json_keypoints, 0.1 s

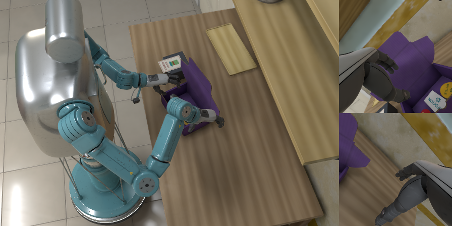R 493 -212 266, 0 0 -100, 100 0 0, 96, tips 15 -12 123, 21 106 124, 4 106 125. L 415 41 203, 50 1 -87, -87 -1 -50, 57, tips 15 -10 125, 21 -83 125, 4 -83 125. Base. Camera 230 -899 1543, 9 52 -85, 97 -23 -3
{"right": {"points": [492.8, -211.8, 385.6, 434.7, -211.9, 265.7, 550.7, -211.9, 265.5], "thumb": [15.0, -12.0, 123.1], "index": [21.2, 105.6, 124.3], "middle": [4.0, 106.3, 125.3]}, "left": {"points": [354.8, 40.7, 307.3, 381.0, 41.0, 184.0, 448.1, 42.0, 222.5], "thumb": [15.5, -10.4, 124.6], "index": [21.2, -82.9, 125.4], "middle": [3.8, -82.8, 125.4]}, "base": [0.0, 0.0, 0.000]}

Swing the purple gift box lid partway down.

{"right": {"points": [493.2, -211.5, 385.4, 435.1, -211.6, 265.4, 551.1, -211.5, 265.4]}, "left": {"points": [355.4, 40.8, 307.0, 381.4, 41.3, 183.6, 448.8, 42.3, 222.2], "thumb": [15.5, -10.5, 124.6], "index": [21.2, -83.1, 125.4], "middle": [3.9, -82.8, 125.4]}, "base": [7.6, -46.4, 0.121]}
